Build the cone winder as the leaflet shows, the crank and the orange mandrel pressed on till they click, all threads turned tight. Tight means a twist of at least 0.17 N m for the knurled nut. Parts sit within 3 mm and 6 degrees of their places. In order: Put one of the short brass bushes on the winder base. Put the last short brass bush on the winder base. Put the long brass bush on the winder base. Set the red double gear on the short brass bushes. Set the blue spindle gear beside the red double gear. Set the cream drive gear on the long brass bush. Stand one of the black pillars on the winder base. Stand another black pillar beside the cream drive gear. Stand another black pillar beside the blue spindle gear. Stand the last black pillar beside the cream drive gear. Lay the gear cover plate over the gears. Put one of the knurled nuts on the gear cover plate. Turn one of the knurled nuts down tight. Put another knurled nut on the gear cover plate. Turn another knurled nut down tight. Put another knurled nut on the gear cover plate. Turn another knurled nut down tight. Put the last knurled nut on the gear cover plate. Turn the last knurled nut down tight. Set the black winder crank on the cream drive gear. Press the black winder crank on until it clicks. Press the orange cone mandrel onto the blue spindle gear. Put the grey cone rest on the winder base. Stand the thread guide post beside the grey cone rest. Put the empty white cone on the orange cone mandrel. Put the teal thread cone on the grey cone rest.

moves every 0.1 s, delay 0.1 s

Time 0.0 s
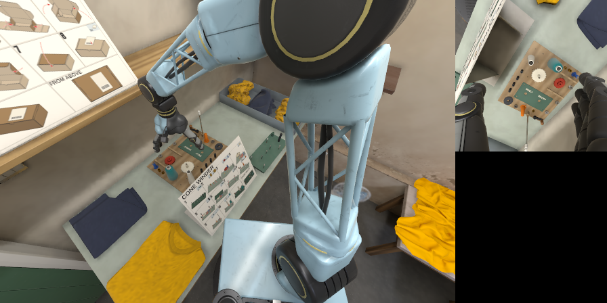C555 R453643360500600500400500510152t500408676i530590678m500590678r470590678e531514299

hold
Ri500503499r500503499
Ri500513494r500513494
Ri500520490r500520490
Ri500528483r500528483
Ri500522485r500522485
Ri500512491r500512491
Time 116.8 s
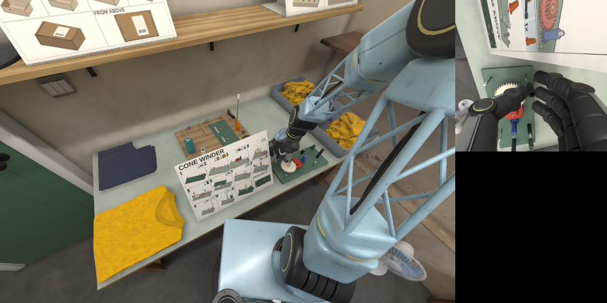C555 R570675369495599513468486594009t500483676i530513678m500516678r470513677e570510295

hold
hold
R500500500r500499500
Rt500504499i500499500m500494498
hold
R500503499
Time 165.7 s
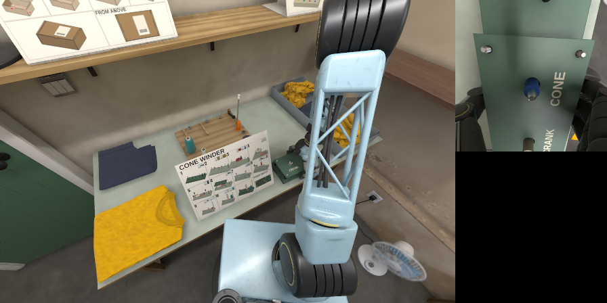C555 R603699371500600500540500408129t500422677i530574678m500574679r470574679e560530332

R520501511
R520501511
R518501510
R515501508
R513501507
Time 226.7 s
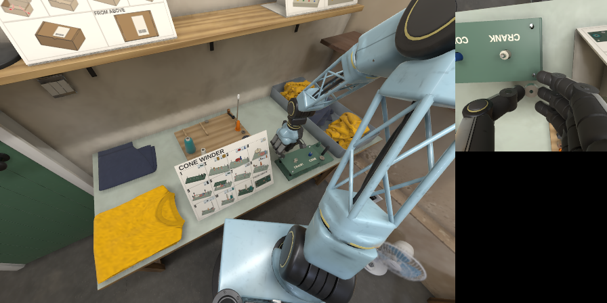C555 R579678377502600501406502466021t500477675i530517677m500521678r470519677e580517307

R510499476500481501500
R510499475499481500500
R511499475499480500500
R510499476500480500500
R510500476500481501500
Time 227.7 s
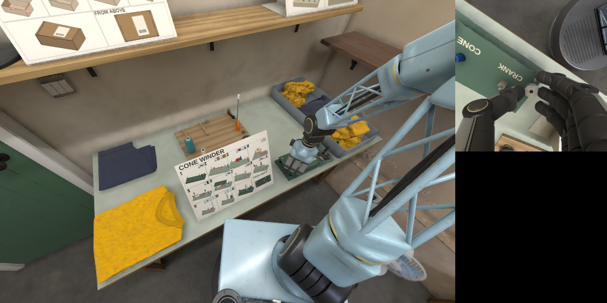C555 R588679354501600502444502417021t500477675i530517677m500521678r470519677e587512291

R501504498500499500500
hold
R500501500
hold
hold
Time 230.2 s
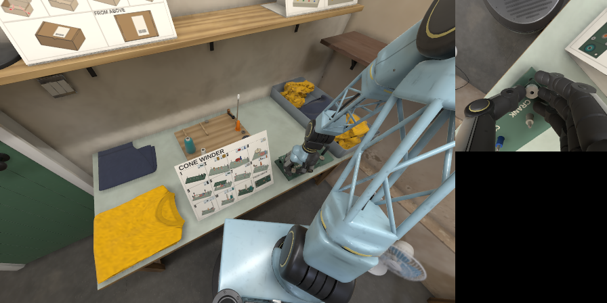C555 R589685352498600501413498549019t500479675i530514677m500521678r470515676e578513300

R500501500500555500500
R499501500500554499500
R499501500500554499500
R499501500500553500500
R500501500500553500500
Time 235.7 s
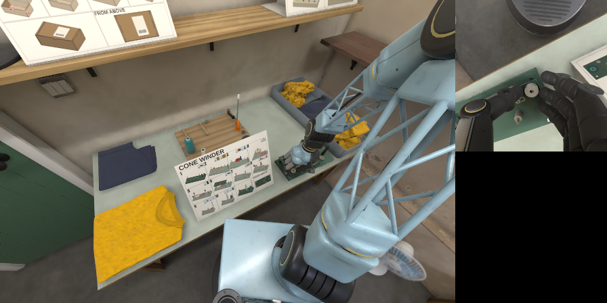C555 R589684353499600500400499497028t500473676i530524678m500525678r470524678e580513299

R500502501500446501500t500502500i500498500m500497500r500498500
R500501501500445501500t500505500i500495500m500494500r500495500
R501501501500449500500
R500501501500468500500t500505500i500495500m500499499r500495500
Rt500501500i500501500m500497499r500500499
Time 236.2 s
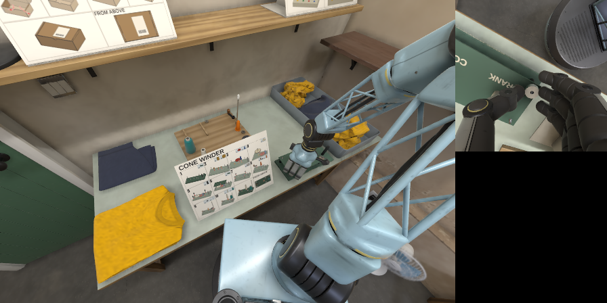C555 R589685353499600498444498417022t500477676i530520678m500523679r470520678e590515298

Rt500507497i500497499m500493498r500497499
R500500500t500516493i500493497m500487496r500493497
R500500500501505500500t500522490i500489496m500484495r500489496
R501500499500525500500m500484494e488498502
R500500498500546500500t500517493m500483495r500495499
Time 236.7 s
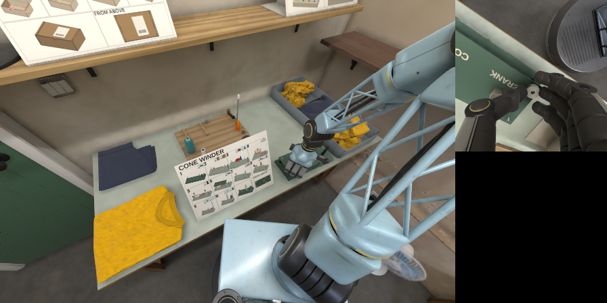C555 R589685353499600499442499419017t500482674i530512675m500523679r470511675e591515298

R499500498500556500500t500517493i500497500m500481494r500497500
R499500498500558500500t500515494i500499500r500499500
R499500498499557500500t500514494
R498501499499556500500t500510496i500502501m500484495r500502501
R498501499500555500500t500509497i500503501m500486496r500503501
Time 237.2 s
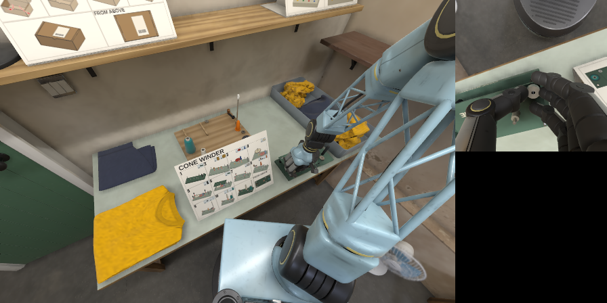C555 R589685352498600500400498503017t500483674i530509674m500523679r470508674e582514299

R498500499500555500500t500507498m500485496r500504502
R498501500500555500500i500503501
R499501500500555500500t500507498
R499501500500555500500t500507498i500502501m500487496
R499501500500554500500t500506498r500501501
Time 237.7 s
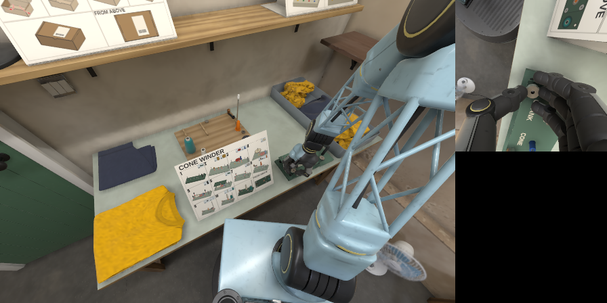C555 R589685352499600502447498585018t500482675i530512676m500523679r470512676e573513301

R499501500499553500500r500502501
R500501500499552500500t500505499i500501501m500488496
R500501500500553500500t500504499i500502501m500489497e477502508
R500501500500553499500r500501500
R499501500500553499500t500504499m500490497r500501500
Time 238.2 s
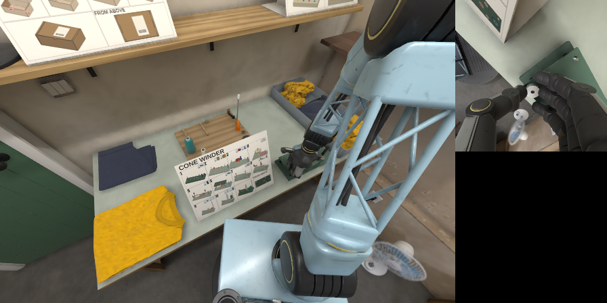C555 R588685352500600502538498593018t500481675i530514677m500522679r470513677e562513304

R500501501500553500500t500503499i500501500
R500501500500553500500m500489496r500501500
R500501501500553499500
R499501501499554499500t500505498
R500501501500555500500t500507498i500499500r500499500
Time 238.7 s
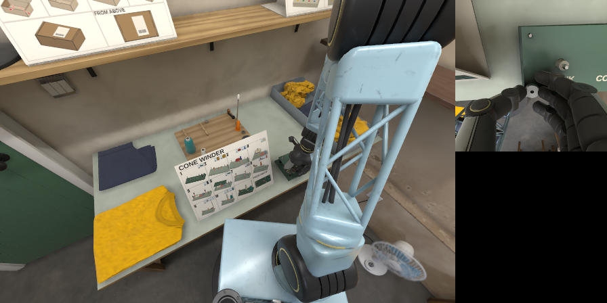C555 R588685352502600501597498524018t500480675i530515677m500522679r470514677e551515308

R500501501500555500500m500489496
R501501500500555499500t500508497i500498499m500488496r500498499
R501501501499555499500
R501501501500555500500t500507498i500499500
R501501500500555500500t500507498e469515513
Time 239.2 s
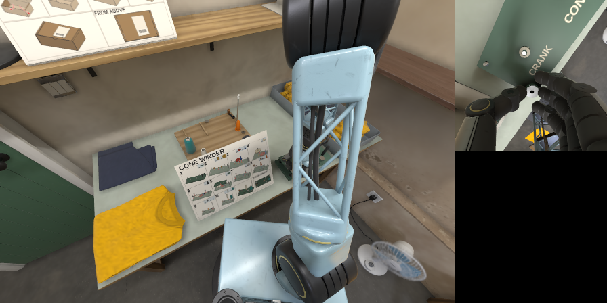C555 R588685353501600499574499432018t500481675i530513676m500522679r470513676e538519313

R501501500500555499500
R501501500499554499500
R502500500500543500500t500504499m500494498
R501499500500523500500t500501500m500499500
Rt500499500i500501500m500500499r500501500
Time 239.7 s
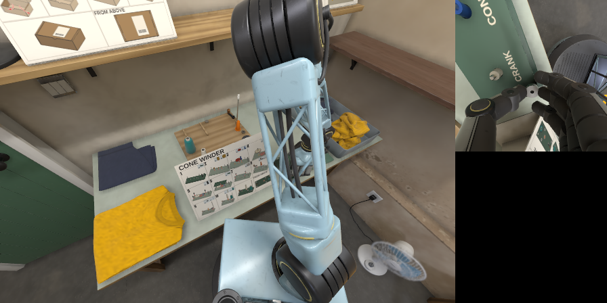C555 R589685353500600499496499400018t500481675i530513677m500522679r470513676e524526319

Rt500499500m500501500
Rt500499500i500502500r500502500
Rt500498500i500502500m500501500r500502500
Rt500495500i500505500m500504500r500505500
Rt500493500i500508501m500503499r500508501
Rt500496500i500508501m500501499r500508502
Rr500506502
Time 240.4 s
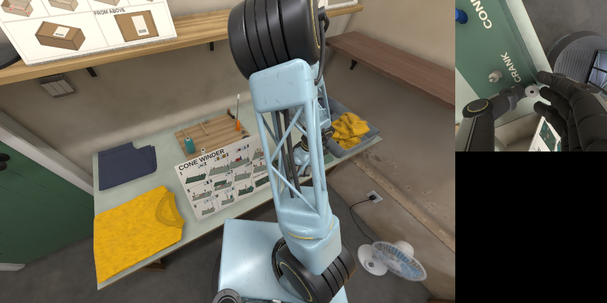C555 R589685353500600499494499400027t500475676i530518677m500526679r470518676e523527319

R500499499500485500500
R500499499500464500500m500499500
R500498499500450500500r500501500
R499498499500446500500r500501500
R499498499500446500500
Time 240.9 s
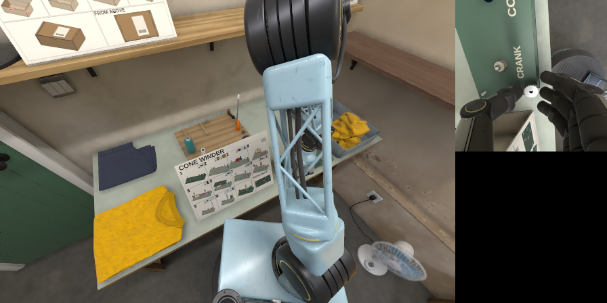C555 R588684353501600499536498407028t500473676i530524678m500525678r470523678e529523316

R499498499500446500500
R500499500500446500500
R500499500500446500500
R500499499500446501500
R500499499500447501500
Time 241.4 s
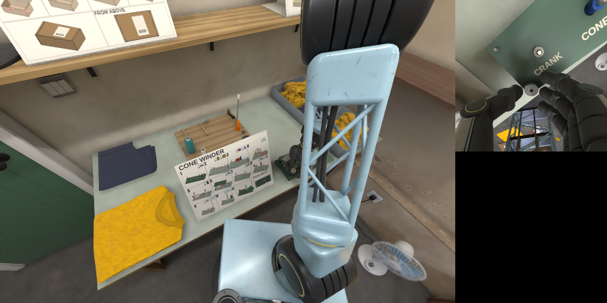C555 R588684353502600500598498478028t500473676i530524678m500525678r470524678e543517309

R500500499500448500500
R500500499500448500500
R500500499500448500500e519496494
R501499499500449501500
R501500500500449501500
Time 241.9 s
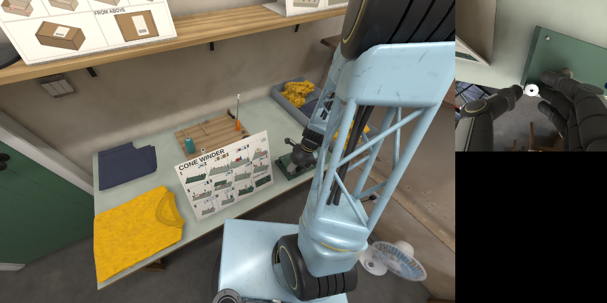C555 R588684352502600502574498567028t500473676i530524678m500525678r470524678e555513305

R502500500500448500500
R501500500500448500500
R500500500500449500500
R501500500500449501500
R501500500500448501500
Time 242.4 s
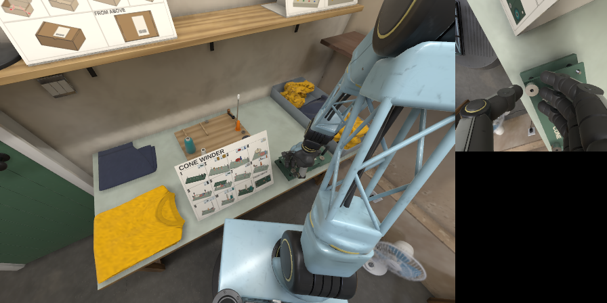C555 R589684352500600502490498599028t500473676i530524678m500525678r470524678e565512302

R501500500500448500500
R500500500500448500500
R500501501500449500500e514502498
R501502501500449501500
R500502501500447501500
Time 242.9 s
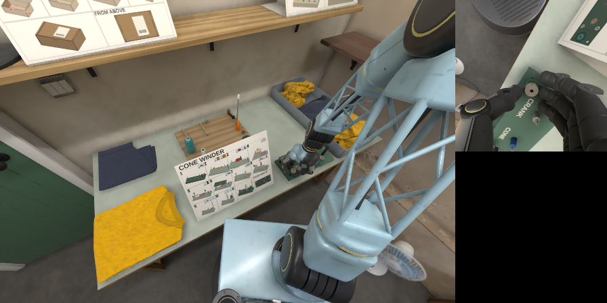C555 R589684352499600501414499550028t500473676i530524678m500525678r470524678e574513300

R501501501500446500500
R500501501500446500500
R499501501500446500500t500501500m500499500r500499500
R500502501501445501500t500504500i500497501m500495500r500496500
R500502501501445501500t500505500i500496501m500494500r500495500e516503498
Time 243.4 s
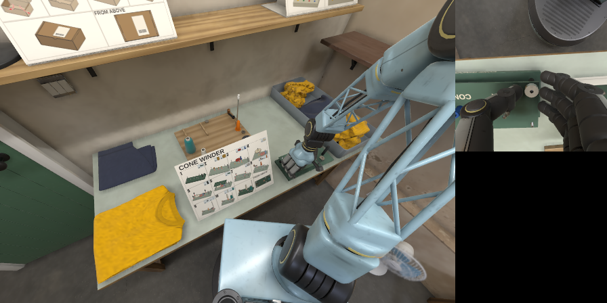C555 R589685353499600499410498457028t500473676i530524678m500525678r470524678e583514299

R500501501500460500500t500505500i500496500m500494500r500495500
R500500501500482500500t500505500i500495499m500499499r500496500
Rt500504498i500498499m500496498r500499499
Rt500512495i500494498m500491496r500495498
Rt500518491i500491496m500485495r500492496
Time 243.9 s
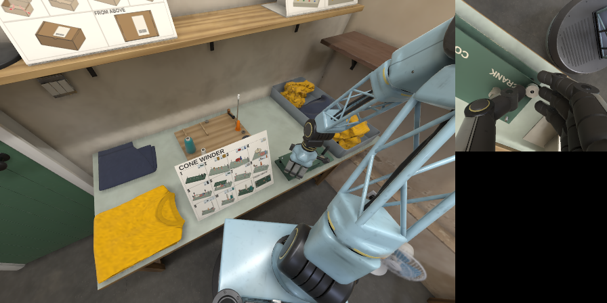C555 R589685353499600499447498415021t500479676i530518678m500523679r470518678e588515298

R501500499500517499500t500516493i500492497r500493497
R501500498500539500500t500512495i500496499m500486496r500496499
R500500498500553500500t500512496i500498500m500484495r500498500
R500500498500557500500t500514495i500498500m500483495r500498500
R499500498499557500500
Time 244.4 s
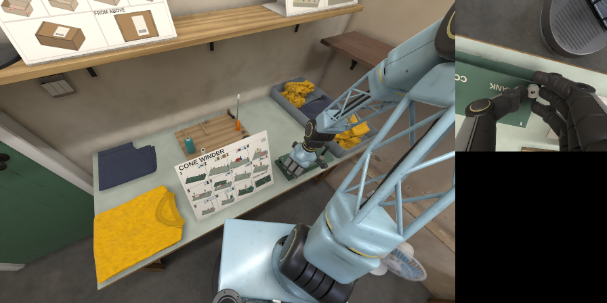C555 R589685353498600500415498448017t500483674i530510675m500523679r470511675e584514299

R499500498499556500500m500482495r500498500
R499501499500555500500t500512495r500499500
R498501499500555500500t500509497i500501501m500486496r500501501
R498500499500555500500t500506498i500503501m500487496r500503501
R498501500499555500500t500505498i500503501m500488496r500504501
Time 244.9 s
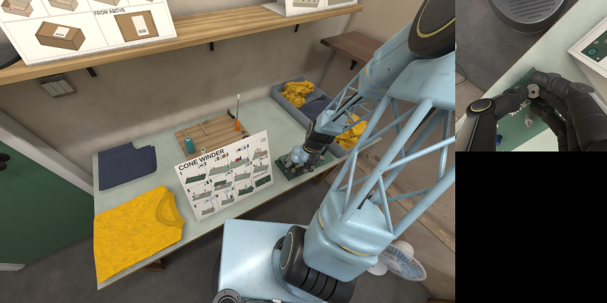C555 R589685352498600501410498544017t500483674i530509675m500523679r470509675e576513301

R498501500500554500500t500503499i500504501m500489496r500504501
R499501500500553500500i500503501m500488496r500503501
R499501500500552500500t500505499r500501501
R499501500499552500500t500507498i500499500m500487496r500499500
R499501500500552499500t500508498e476502507
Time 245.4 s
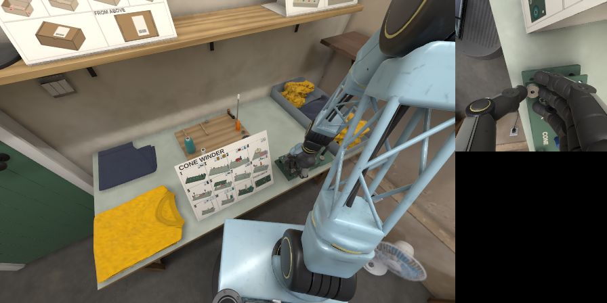C555 R589685352499600502485498599018t500481675i530513676m500522679r470514676e566513303

R500501500500552499500
R500501500500552500500t500507498
R500501500500552500500t500505498i500501500m500489496
R500501501500552499500t500504499i500501501m500489497r500501501
R500501501500552499500t500503499i500502501m500490497
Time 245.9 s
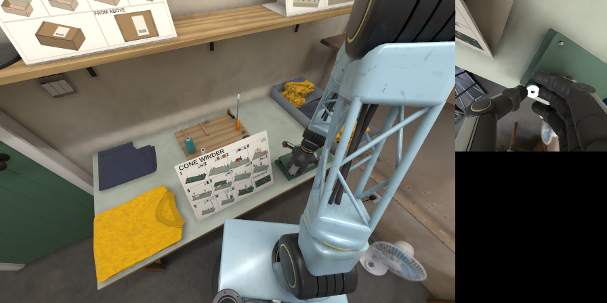C555 R588685352501600501571499570017t500482675i530512676m500522679r470513676e555514306

R500501501500553500500m500489497r500502501e473507511
R500501500500554500500t500503499m500491497
R500501501499555499500i500501500m500491497
R500501501499555499500t500503499
R500501501500554499500
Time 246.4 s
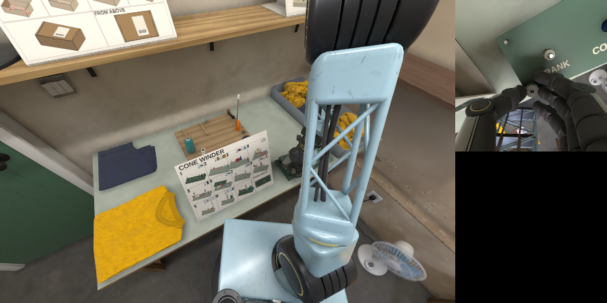C555 R588685353501600500598499481018t500481675i530514677m500522679r470514677e542518311

R501501500500554500500t500505499m500490497
R501501500500554500500i500499500
R501502500500554500500
R501502500500553499500
R501501500499549499500t500504499i500501500m500493498e469519513
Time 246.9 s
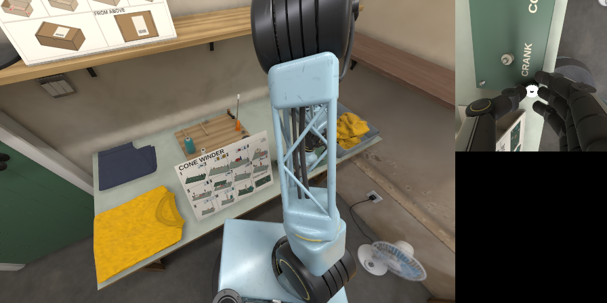C555 R588685353500600499539499408018t500480676i530514677m500521679r470514677e528524317

R501500500499531500500t500501499i500501500m500498499
R501499500t500499500m500501500
R501499499500502500500i500501500r500501500
Rt500499500i500501500m500501500r500502500
Rt500499500i500502500
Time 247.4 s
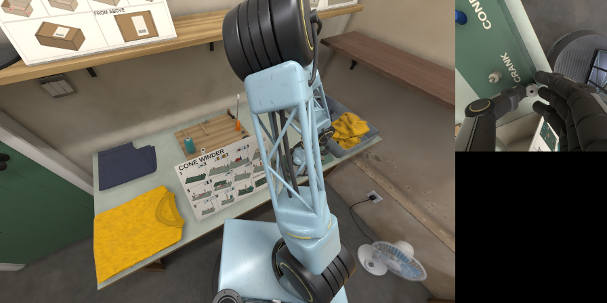C555 R588685353500600499493499400020t500479676i530514677m500522679r470515677e520528320

Rt500497500i500504500m500503500r500504500
Rt500493500i500507501m500504500r500507501
Ri500507501m500502499r500507501
Rt500497500i500506501
R500500500500495500500m500499499r500503500
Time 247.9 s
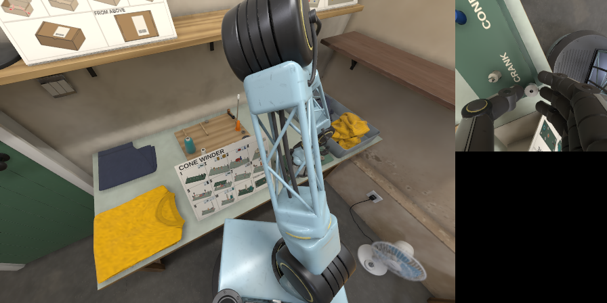C555 R589685353500600498493498400028t500474676i530521678m500526679r470521678e520528320

R500499500500477500500
R500499499500458500500
R500498499500448500500r500501500
R499498499500446500500
R499499500500446501500e526487488
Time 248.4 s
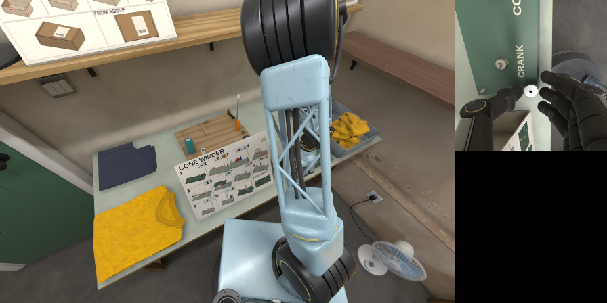C555 R588684353501600499542498409028t500473676i530524678m500525678r470524678e528523316

R499499499500446501500
R500499500500446500500
R500499499500446500500
R500500499500446500500
R500500499500447500500
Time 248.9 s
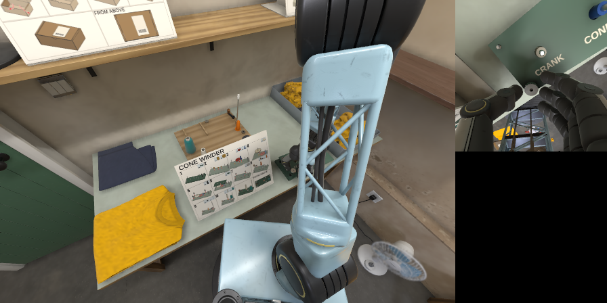C555 R588684353502600500599498485028t500473676i530524678m500525678r470525678e542517310

R500500499500448501500
R500500499500449501500
R501500500500449501500
R501499499500448500500
R501500500500448500500
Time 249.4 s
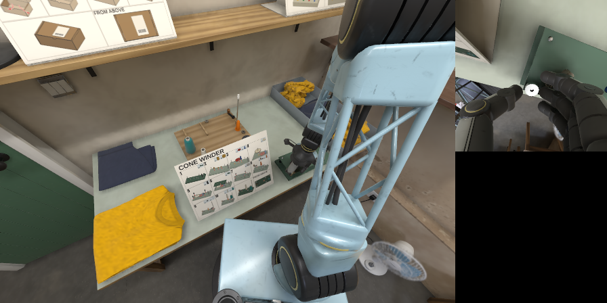C555 R588684352501600501570498571028t500473676i530524678m500525678r470525678e555514305

R501500500500448500500
R501500500500449501500
R500500500500449501500
R501500500500448501500e517499497
R501501500500448500500
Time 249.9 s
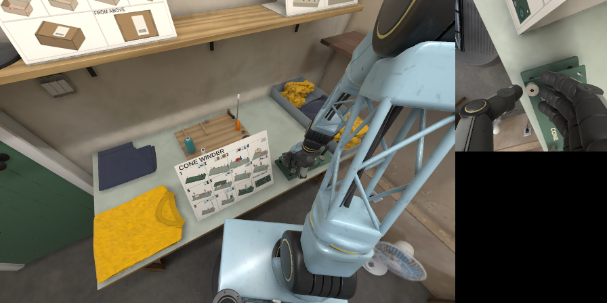C555 R589684352500600502484498599028t500473676i530524678m500525678r470525678e565513302

R500501500500448500500
R500502500500448501500
R501501501500447501500
R501502501501446500500
R500501501501446500500
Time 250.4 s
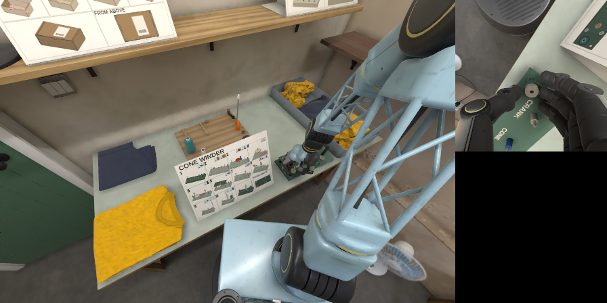C555 R589685352498600500410498544028t500473676i530524678m500525678r470525678e574513301

R500501500500446500500t500502500i500498500m500497500r500498500
R501501501500446500500t500505500i500495500m500495500r500495500
R501501502500451501500m500495500
R500501501500470501500t500505500i500495500m500500499r500495500
R501501500500489500500t500501500i500500499m500498499r500500499
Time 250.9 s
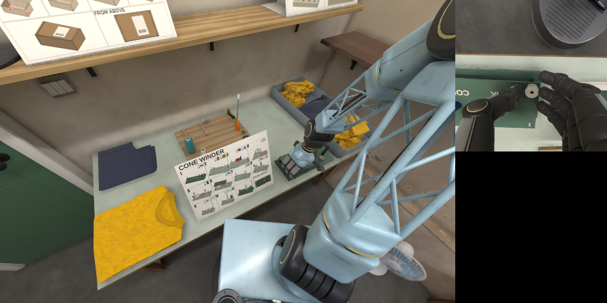C555 R589685353498600499412498452023t500476676i530520678m500523679r470521678e584514299

R500500500t500507497i500497499m500494498r500497499
Rt500513494i500494497m500490497r500494497
Rt500520491i500490497m500487496r500490497
R500500500500505500500t500520491i500491497m500486496r500491497
R500500499500524500500t500519492i500493498m500484495r500493498
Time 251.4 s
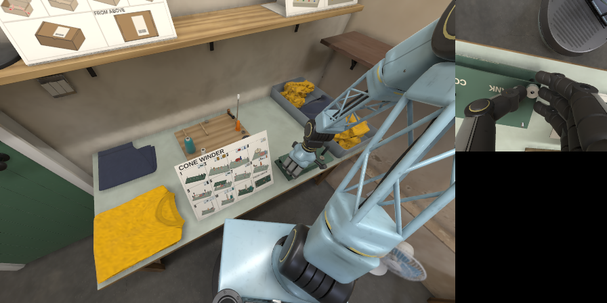C555 R589685353499600499418498443018t500482674i530514676m500522678r470514676e585514299

R499500498500543500500t500518492m500482494e484498504
R499501498500553500500t500515494m500480494
R498502498499554500500t500510497i500500501m500481494r500500501
R499503498500554500500i500501501m500486496r500501501
R499503499500555500500t500502500i500503502m500488497r500503502
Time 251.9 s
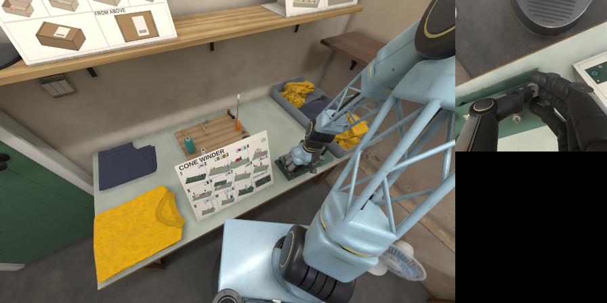C555 R589685353499600500400498509008t500491670i530507674m500522679r470508674e578513301

R499504499500555500500t500499501i500504502m500490497r500504502
R499504499499554501500t500497502i500505502m500492498r500505502
R499504499500554501500t500495503i500505502m500493498r500505502
R499504499500555500500t500494503i500504501m500494498r500504501
R499504499500555500500t500493504i500503501r500503501
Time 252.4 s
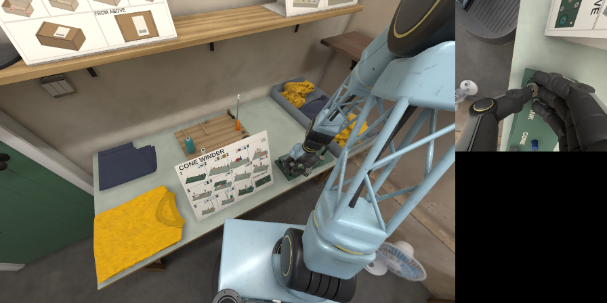C555 R589685352499600502451498587008t500490671i530512677m500522679r470513677e569513302

R499504499500555500500t500492504m500495499r500503501e478503510
R499505498500555500500i500502501m500496499e477504510
R499505499500554500500e477505510
R499505499500554500500i500501500e478505510
R498505499500554500500t500492504
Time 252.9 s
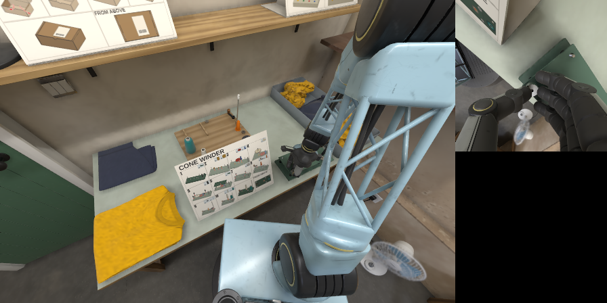C555 R589684352500600502544498590009t500489672i530516678m500521679r470517678e558514305

R498505499499554499500m500497499
R498505500499555499500
R498505501500555499500t500493503
R498505501500555499500
R499505502500554499500t500495503i500499500m500495499r500499500
